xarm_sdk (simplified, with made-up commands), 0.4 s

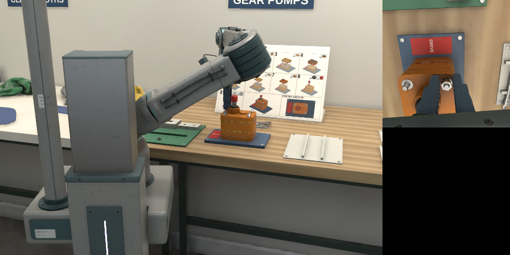R 375 -305 104, 0 0 -100, 97 -26 0, 17. Camera -1068 -212 492, 95 2 -31, 2 -100 -1
arm.set_servo_cartesian([375.0, -304.9, 104.3, -179.9, 0.0, 75.2])
arm.set_gripper_position(132)

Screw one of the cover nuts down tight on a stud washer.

arm.set_servo_cartesian([374.9, -305.1, 103.2, -179.9, -0.1, 83.2])
